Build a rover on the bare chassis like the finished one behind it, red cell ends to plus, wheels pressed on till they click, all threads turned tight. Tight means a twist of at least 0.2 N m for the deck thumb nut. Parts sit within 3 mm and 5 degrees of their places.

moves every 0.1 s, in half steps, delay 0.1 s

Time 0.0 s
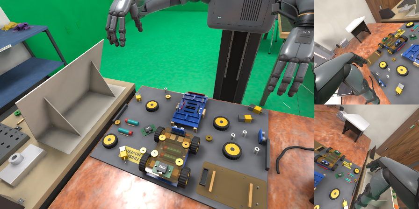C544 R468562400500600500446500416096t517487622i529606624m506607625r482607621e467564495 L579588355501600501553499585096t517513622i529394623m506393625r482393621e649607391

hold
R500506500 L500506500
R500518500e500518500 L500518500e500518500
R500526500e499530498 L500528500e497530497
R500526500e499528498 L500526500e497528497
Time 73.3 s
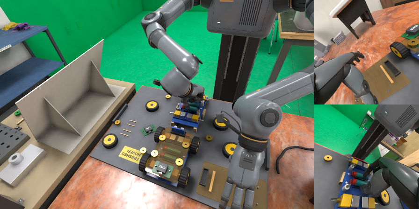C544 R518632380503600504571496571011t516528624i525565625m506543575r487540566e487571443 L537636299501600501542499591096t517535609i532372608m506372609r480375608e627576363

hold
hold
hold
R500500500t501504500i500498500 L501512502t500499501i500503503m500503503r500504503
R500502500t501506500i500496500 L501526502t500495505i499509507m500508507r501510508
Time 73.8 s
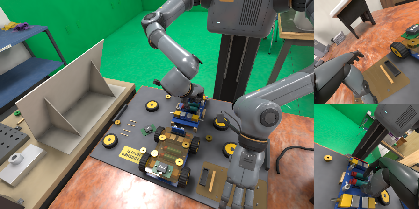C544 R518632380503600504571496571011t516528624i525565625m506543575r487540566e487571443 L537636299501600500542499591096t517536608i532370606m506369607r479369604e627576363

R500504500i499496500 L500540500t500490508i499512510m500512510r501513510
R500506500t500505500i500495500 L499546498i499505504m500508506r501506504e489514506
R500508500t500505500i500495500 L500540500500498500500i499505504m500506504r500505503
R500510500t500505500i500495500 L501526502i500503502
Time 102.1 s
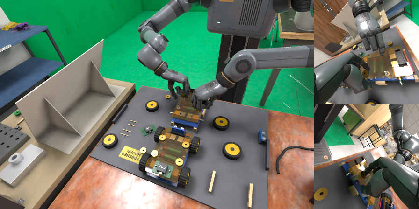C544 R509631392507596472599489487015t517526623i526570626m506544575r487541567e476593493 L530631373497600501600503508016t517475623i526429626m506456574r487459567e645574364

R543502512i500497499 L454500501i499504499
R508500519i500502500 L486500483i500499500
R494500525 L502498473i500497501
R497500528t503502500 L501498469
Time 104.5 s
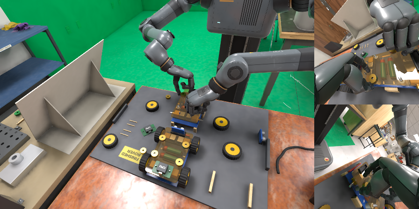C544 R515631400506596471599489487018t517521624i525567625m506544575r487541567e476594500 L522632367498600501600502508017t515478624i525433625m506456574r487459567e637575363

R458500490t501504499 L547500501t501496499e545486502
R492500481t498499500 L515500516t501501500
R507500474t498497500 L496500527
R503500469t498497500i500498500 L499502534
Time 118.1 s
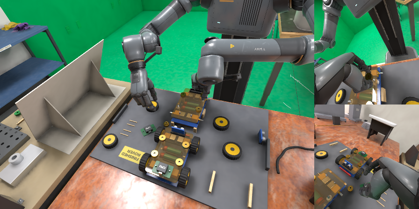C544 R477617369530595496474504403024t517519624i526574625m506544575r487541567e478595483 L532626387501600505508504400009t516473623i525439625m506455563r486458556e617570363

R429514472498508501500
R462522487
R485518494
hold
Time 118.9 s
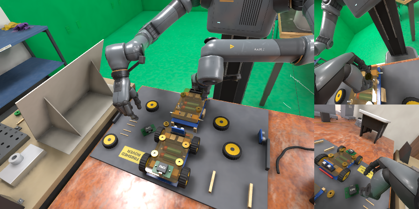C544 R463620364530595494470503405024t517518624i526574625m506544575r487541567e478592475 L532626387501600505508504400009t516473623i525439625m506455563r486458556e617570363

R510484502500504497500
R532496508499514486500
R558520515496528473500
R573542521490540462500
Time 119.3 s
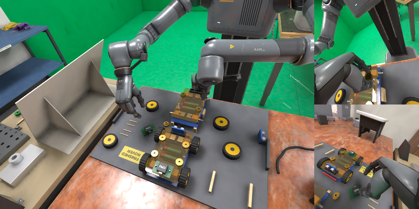C544 R468619365536593491463505407023t517519624i526574625m506544575r487541567e478593477 L532626387501600505508504400009t516473623i525439625m506455563r486458556e617570363

R577554523486548454500
R570562521485548456500
R558562518484540464500
R540552511490526478500
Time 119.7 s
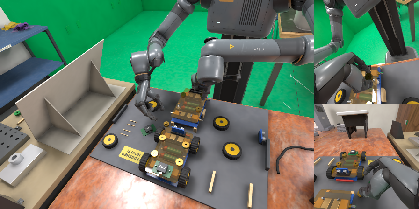C544 R484631369555576467437513424023t517519624i526574625m506544575r487541567e488608490 L532626387501600505508504400009t516473623i525439625m506455563r486458556e617570363

R521538507495512491500
R508522501497502497500
hold
R500500500500500500500
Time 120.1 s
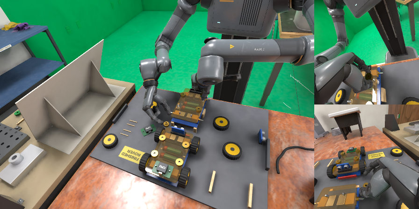C544 R489638370558571459431515429023t517519624i526574625m506544575r487541567e496616495 L532626387501600505508504400009t516473623i525439625m506455563r486458556e617570363

hold
hold
R500504500500498500500
R499512498500496500500
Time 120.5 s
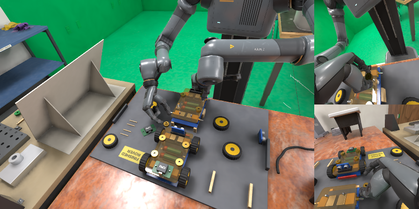C544 R489638370557571459431515429023t517519624i526574625m506544575r487541567e496616495 L532626387501600505508504400009t516473623i525439625m506455563r486458556e617570363

R499520498
R500524500
R501530502
R501532502
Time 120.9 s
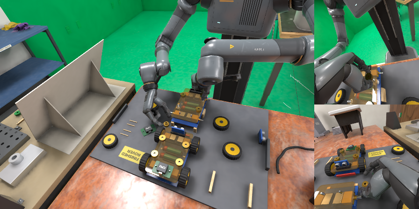C544 R489642370558571460432515428023t517519624i526574625m506544575r487541567e496616495 L532626387501600505508504400009t516473623i525439625m506455563r486458556e617570363

R500528500
R500518500
R500508500
R501504502
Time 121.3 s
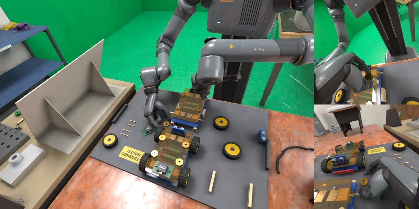C544 R489647370558571460432514428023t517519624i526574625m506544575r487541567e497617495 L532626387501600505508504400009t516473623i525439625m506455563r486458556e617570363

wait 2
Rt500505500i499495500
R500506500
Rt500505500
Rt500505500i499494500
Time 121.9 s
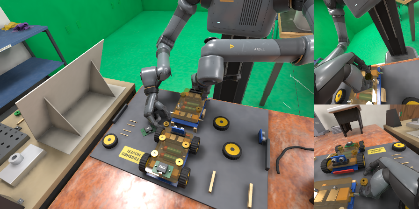C544 R489647370558571460432514428019t517522624i526571625m506544575r487540566e498617495 L532626387501600505508504400009t516473623i525439625m506455563r486458556e617570363

R501504502i500495500
Rt500505500i500495500
Rt500505500i500494500
Rt499505500i499495500
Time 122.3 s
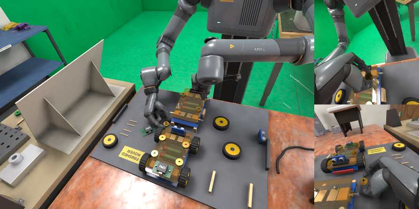C544 R489647370558571460432514428013t517526624i525565625m506544575r487541567e498617495 L532626387501600505508504400009t516473623i525439625m506455563r486458556e617570363

Ri500499500
R500504500t500506498i500495498m500500499
Rt500511497i499490497m500500497r500500497
Rt501515495i499486495
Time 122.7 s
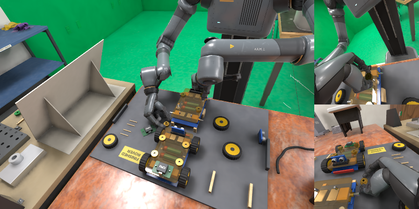C544 R489647370558571460433514428010t518527624i525563625m506544575r487541567e497617495 L532626387501600504508504400009t516473623i525439625m506455563r486458556e617570363

Rm500500497r500500497
Rt501515496m500500497r500500497
R498502501m500500497r500500497
R496490501501500502500m500500497r500500497
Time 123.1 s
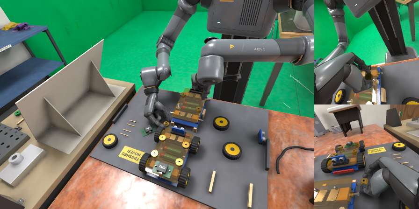C544 R489647370558571460433514428009t517528624i525561625m506544570r487541563e498617495 L532626387501600504508504400009t516473623i525439625m506455563r486458556e617570363

R490476503505498506500
R472456513512492521500t502513497i499489497m500500497r500500497
R455448524523486538500t503511497i499491497m500500497
R453448540530480553500t503512497i499489496m500500497r500501497
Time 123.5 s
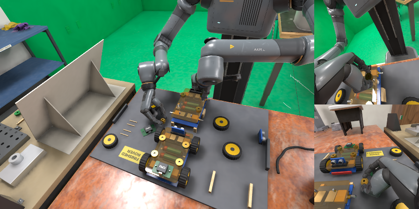C544 R484641372551579467434512426008t515529623i525562625m506544567r487541559e494614495 L532626387501600505508504400009t516473623i525439625m506455563r486458556e617570363

R461454557531476565500t504513497i499487496m500500497
R475464568532474572500t504514496i499487495m500501498
R489474576529474574500r500501499
R500484580526474577500e472458548
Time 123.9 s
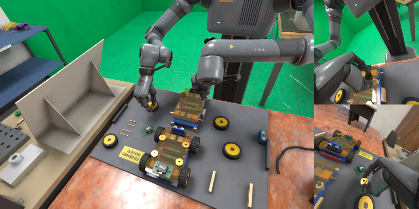C544 R475633385509599494445500417008t516528623i525561625m506544564r487542557e483603497 L532626387501600505508504400009t516473623i525439625m506455563r486458556e617570363

R508494583523474576500e481462556
R513504590519474577500e493468567
R514514591513476574500e503472574
R516528587507480563500e511478571
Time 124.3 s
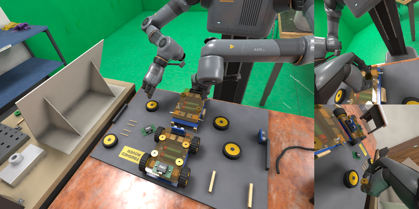C544 R475632404454588504466487407008t516528623i525561624m506545564r486542556e479595509 L532626387501600505508505400009t516473623i525439625m506455563r486458556e617570363

R516540574505484547500e513484561
R511540545503490526500
R506536521
R502534506501500502500t504513497i499489497
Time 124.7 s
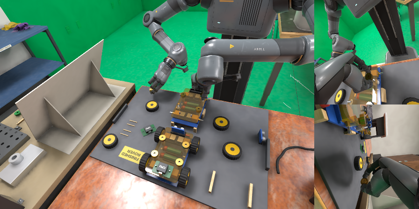C544 R476638417429571500481481404009t516528623i525561624m506545564r486542556e481592522 L532626387501600505508504400009t516473623i525439625m506455563r486458556e617570363

R501532502t503509498i499493498
R500524500t503507499i499494499m500500501r500500501
R500516500
R500508500i499493498m500500502r500500502
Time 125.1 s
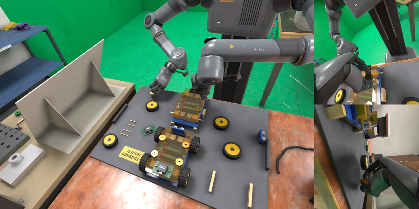C544 R476644418429571501481481404009t517528624i525563625m506545564r486542557e483594522 L532626387501600505508504400009t516473623i525439625m506455563r486458556e617570363

hold
hold
hold
Rt501504499i500497499
R500498500t500501500i500500501
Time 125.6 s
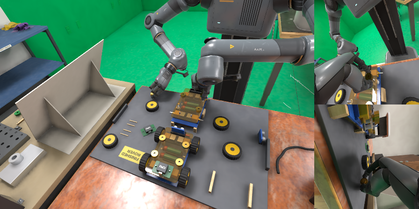C544 R476645418429571501481482404010t518528624i525562625m506545566r487542558e483595522 L532626387501600505508504400009t516473623i525439625m506455563r486458556e617570363

Rt500499500i500501500
Rt500498500i500501500
Rt500497500i500502499
R500498500500500497500t500497500i500503500
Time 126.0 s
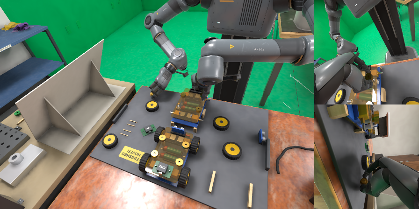C544 R476645418429571501481482404012t518526624i525564626m506545566r487542558e483595522 L532626387501600505508504400009t516473623i525439625m506455563r486458556e617570363

R498498501499500486500t500494500i501508500m500499503r500499503
R494498502497500471500t500496500m500500505r500499505
R488496502496500447500m500499507r500499505e479440522
R484496500497500426500r500499505e470412524
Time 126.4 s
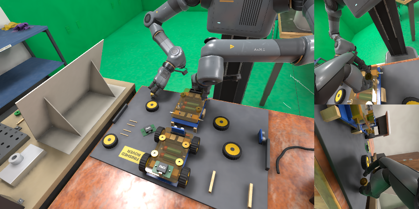C544 R476645418437578500479483404020t518521624i526570625m506544568r487541561e482592524 L532626387501600505508504400009t516473623i525439625m506455563r486458556e617570363

R486498501496500416500m500500504e472400520
R486500501495500414500e472390507
R488498502495500427500t499500500m500500502r500500501
R488498502496502444500
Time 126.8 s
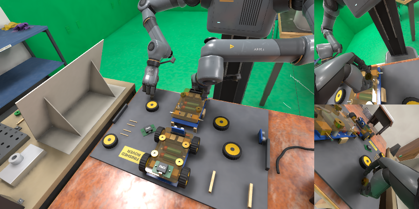C544 R475645418491600498472496404021t517521624i526572625m506544574r487541566e476571527 L532626387501600505508504400009t516473623i525439625m506455563r486458556e617570363

R491502502496502454500
R491504502498500456500
R488504502499500457500e491486482
R490504500499502457500e496516488
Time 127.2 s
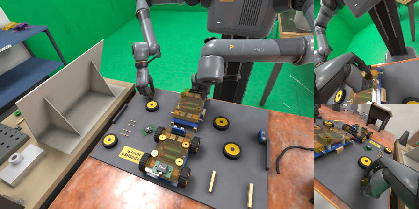C544 R473645418528596495471504404021t516521624i526572625m506544575r487541566e473560524 L532626387501600504508504400009t516473623i525439625m506455563r486458556e617570363

R496504501498500456500e501540494
R498504501496500457500e506560498
R498506501497500461500
R498508501498500463500
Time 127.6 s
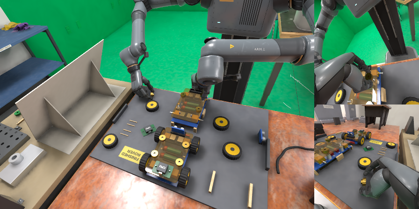C544 R472645418556583493472511405021t516521624i526572625m506544575r487541566e473567523 L532626387501600504508504400009t516473623i525439625m506455563r486458556e617570363

R499504498498500476500
R500502500500500490500
hold
hold
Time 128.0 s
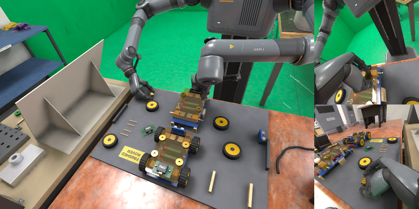C544 R472646418570571492474515405021t516521624i526572625m506544575r487541566e474575521 L532626387501600505508504400009t516473623i525439625m506455563r486458556e617570363

Rt501503500i500497500
R502502499t500507500i499493500
hold
Rt500506499i499493499
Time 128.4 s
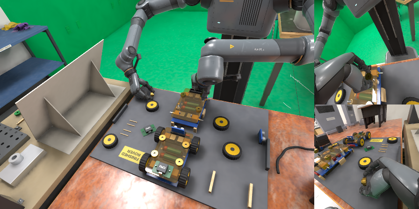C544 R473646418570571492474515405017t517523624i526569625m506544575r487541566e474575521 L532626387501600505508504400009t516473623i525439625m506455563r486458556e617570363

R500498500t500505499i499493499
Rt500505500i499494500
R500498500t501503499i500497499
Rt501508498i499493497m500500498r500500498
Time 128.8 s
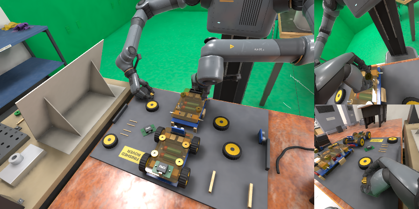C544 R473646418570571492474515405009t516528624i525563625m506544575r487541566e474575521 L532626387501600505508504400009t516473623i525439625m506455563r486458556e617570363

Rt502513496i499488495m500500497r500500497
hold
Rt502513497i499488496m500500497r500500497
Rm500500497r500500497
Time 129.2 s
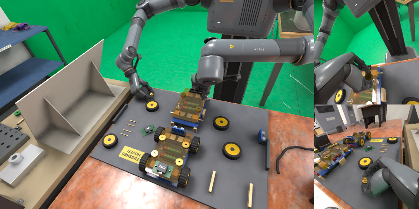C544 R473646418570571492474515405008t516529623i525563625m506544572r487541564e474575521 L532626387501600505508504400009t516473623i525439625m506455563r486458556e617570363

Rt503512497m500500497
Rm500500497r500500497
R501498502
R501488502i499487496m500500497r500501497
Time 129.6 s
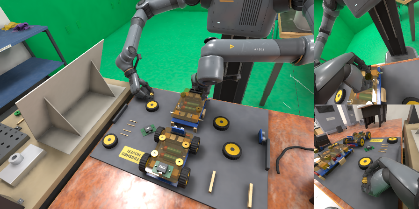C544 R473646418570571492474515405007t515530623i525563625m506544569r487541561e474575521 L532626387501600505508504400009t516473623i525439625m506455563r486458556e617570363

R500478500501498504500
R501478502503500526500m500500497r500501498
R506484501503500549500
R510488500504500556500
